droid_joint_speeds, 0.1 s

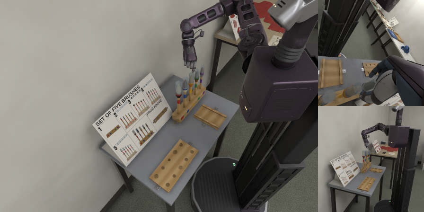R joints 57 102 -76 113 128 -72 -98, 265 -356 314, 0 0 -100, -12 99 0, 22, tips 13 15 104, 13 63 106, 6 37 60, -8 34 52, -18 33 48. Torso joints 804. Base. Camera 389 496 1058, 5 -63 -77, -100 0 -7

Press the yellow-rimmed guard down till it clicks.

[0.06, 0.07, 0.12, 0.04, 0.06, -0.14, 0.08, 0.72, 0.000, 0.000, 0.000, 0.000, 0.000, 0.000, 0.000, 0.000, 0.000, 0.000, 0.000, 0.000, 0.005, 0.001, 0.010, 0.000, 0.000, 0.000, 0.00]
